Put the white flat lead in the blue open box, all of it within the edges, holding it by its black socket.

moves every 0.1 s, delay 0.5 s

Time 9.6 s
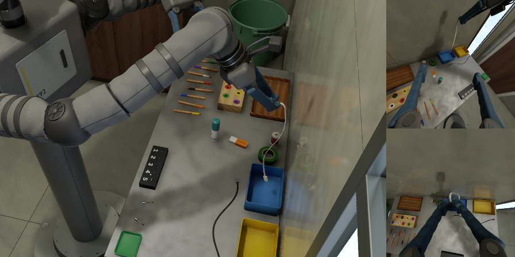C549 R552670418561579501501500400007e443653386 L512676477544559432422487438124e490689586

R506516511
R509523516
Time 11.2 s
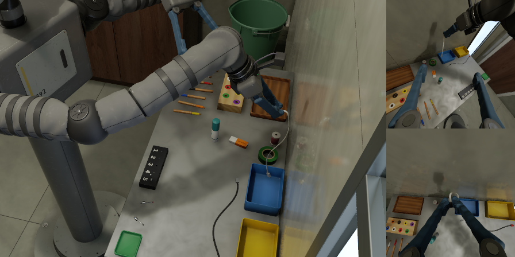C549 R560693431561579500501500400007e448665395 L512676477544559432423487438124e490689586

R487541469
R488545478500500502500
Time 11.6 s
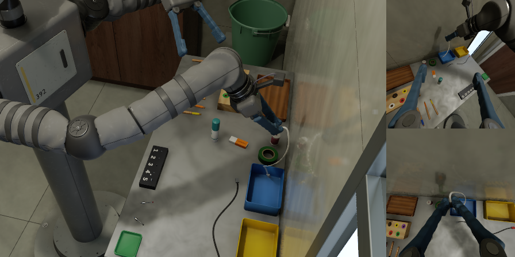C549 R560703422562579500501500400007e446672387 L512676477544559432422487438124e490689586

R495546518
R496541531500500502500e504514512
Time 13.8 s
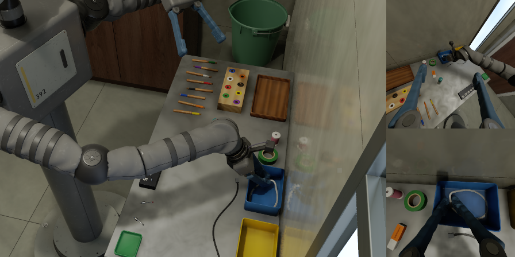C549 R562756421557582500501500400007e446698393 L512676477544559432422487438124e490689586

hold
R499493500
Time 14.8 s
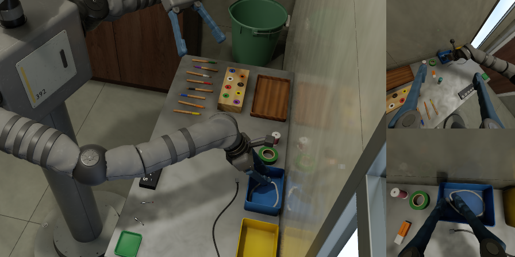C549 R560747422557582500501500400022e445694389 L512676477544559432422487438124e490689586

R474468503501500501540
R482479502500500501539
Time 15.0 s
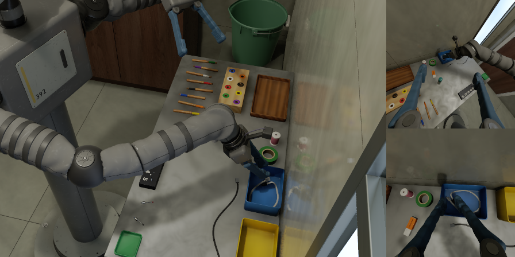C549 R556739422558582500501500400022e444689384 L512676477544559432422487438124e490689586

R490489501
hold
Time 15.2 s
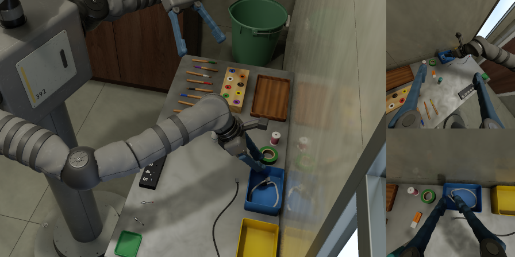C549 R552731422557582500500500400022e443684380 L512676477544559432422487438124e490689586

hold
hold
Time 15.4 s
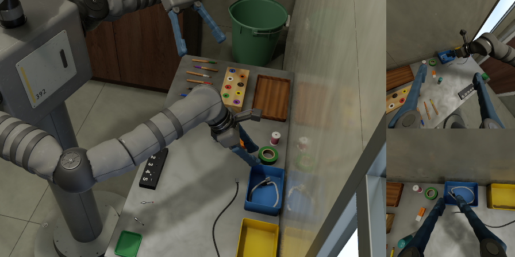C549 R547725423557582500500500400056e441681376 L512676477544559432422487438124e490689586

hold
hold
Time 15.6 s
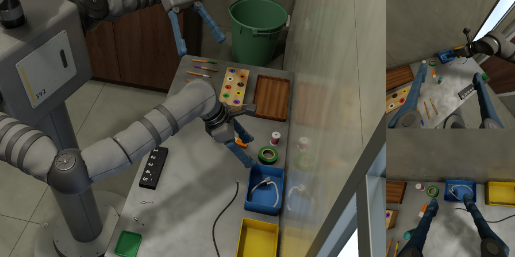C549 R545722423557582500500500400070e440679374 L512676477544559432422487438124e490689586

hold
hold
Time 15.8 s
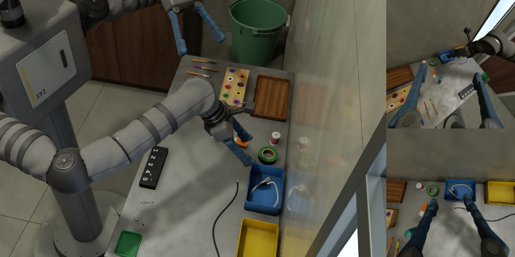C549 R544722423557582500500500400070e440679374 L512676477544559432422487438124e490689586

hold
hold
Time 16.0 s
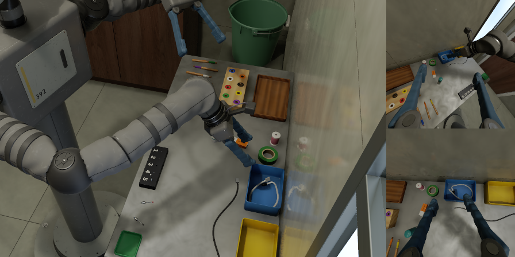C549 R544722423557582500500500400070e440679374 L512676477544559432422487438124e490689586

hold
hold
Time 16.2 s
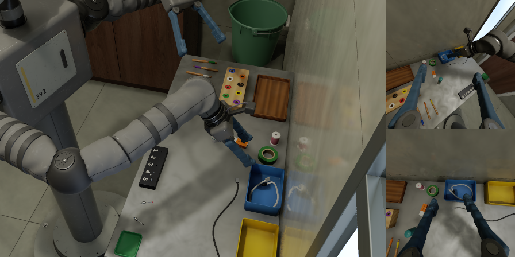C549 R544722423557582500500500400070e440679374 L512676477544559432422487438124e490689586

hold
hold
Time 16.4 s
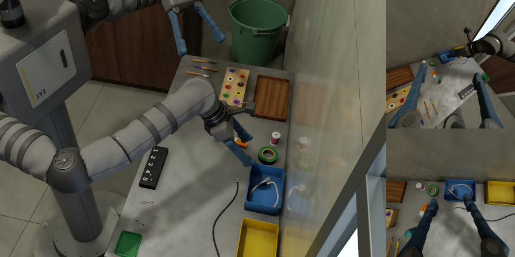C549 R544722423557582500500500400070e440679374 L512676477544559432422487438124e490689586

hold
hold
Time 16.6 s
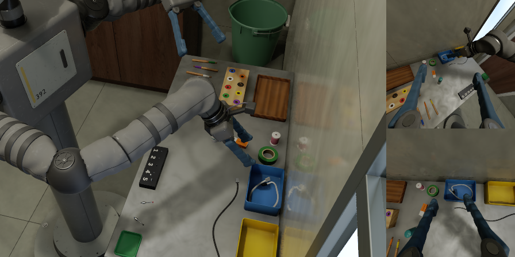C549 R544722423557582500500500400070e440679374 L512676477544559432422487438124e490689586

hold
hold
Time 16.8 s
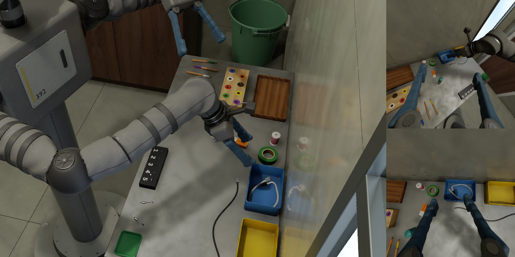C549 R544722423557582500500500400070e440679374 L512676477544559432422487438124e490689586

hold
hold
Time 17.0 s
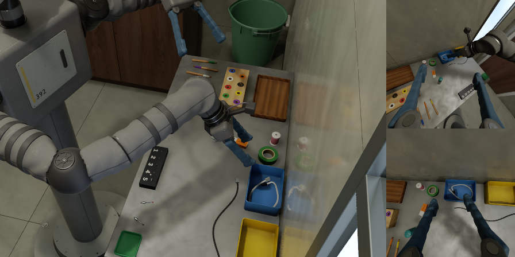C549 R544722423557582500500500400070e440679374 L512676477544559432422487438124e490689586

hold
hold
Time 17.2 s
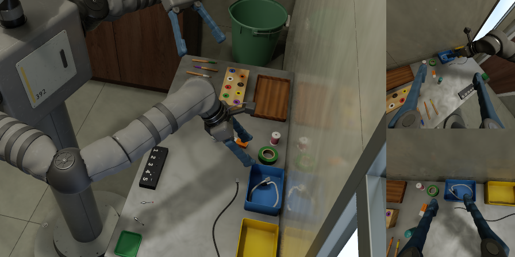C549 R544722423557582500500500400070e440679374 L512676477544559432422487438124e490689586

done
